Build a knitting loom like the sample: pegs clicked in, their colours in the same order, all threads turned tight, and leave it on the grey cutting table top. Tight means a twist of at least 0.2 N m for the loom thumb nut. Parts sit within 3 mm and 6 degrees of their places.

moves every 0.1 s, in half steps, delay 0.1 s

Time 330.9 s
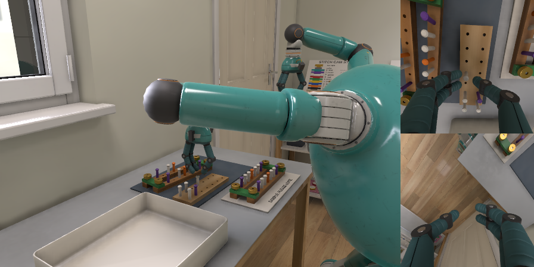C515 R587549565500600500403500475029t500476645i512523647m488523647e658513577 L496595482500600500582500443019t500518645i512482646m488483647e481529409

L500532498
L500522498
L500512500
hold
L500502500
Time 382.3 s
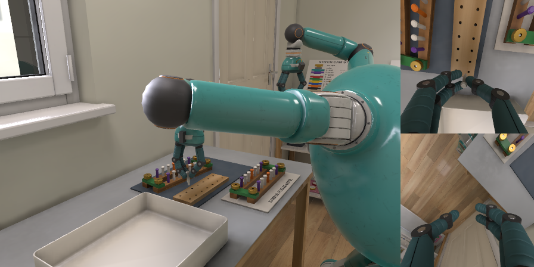C515 R587549565500600500403500475029t500476645i512523647m488523647e658513577 L489586465498600500587501450003t500505645i512482646m488488647e483524391

L479492600498500509500e485500607
L480500602498500509500
L480500602498500509500
L480502602498500509500
L480500602500500508500
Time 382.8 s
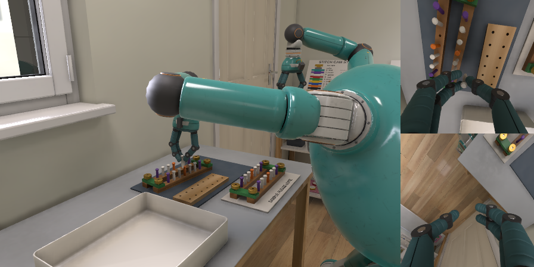C515 R587549565501600500403501475029t500476645i512523647m488523647e658513577 L483585493492600497586506450003t500505645i512482646m488488647e482526420

L480500602500500508500
L481504596500500508500
L485522568499500506500
L491540536
L496536511
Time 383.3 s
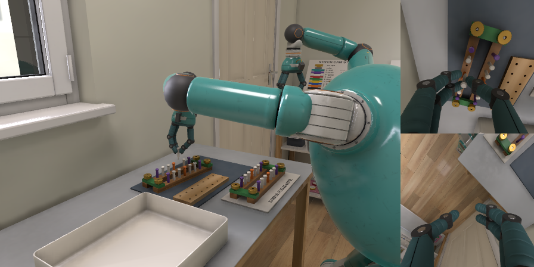C515 R587549565500600500403500475029t500476645i512523647m488523647e658513577 L479590514487599495586509450003t500505645i512482646m488488647e488529442

L498522502
L500510500
L500504500500500502500
hold
hold
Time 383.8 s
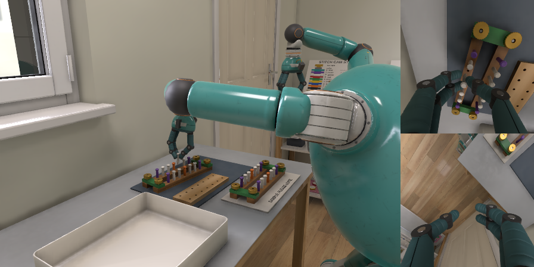C515 R587549565500600500403500475029t500476645i512523647m488523647e658513577 L478593514486599496586510450003t500505645i512482646m488488647e488531442

hold
L502508498503500493500
L504516497502500487500
L502518498500500490500
L500512500
L500506500
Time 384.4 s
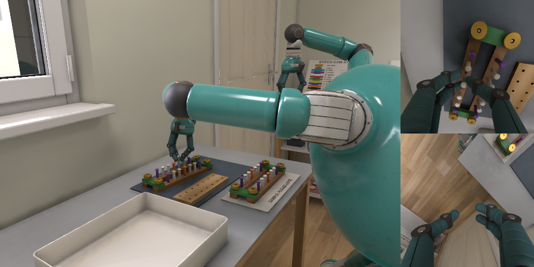C515 R587549565500600500403500475029t500476645i512523647m488523647e658513576 L479596514492600496587505450003t500505645i512482646m488488647e487533442

hold
hold
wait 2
L500504498
L500506498
L500508498
